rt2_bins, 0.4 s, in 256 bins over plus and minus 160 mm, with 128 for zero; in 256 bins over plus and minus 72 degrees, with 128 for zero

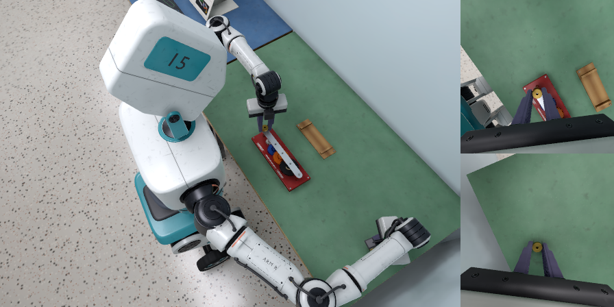R 480 -508 16, 0 0 -100, 41 91 0, 25. L 372 32 84, 0 0 -100, 95 -31 0, 25. Base. Camera 55 -450 1056, 14 41 -90, 89 -45 -7

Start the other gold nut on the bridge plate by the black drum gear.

0 127 132 147 128 128 130 254 128 128 128 128 128 88 254 128 128 128
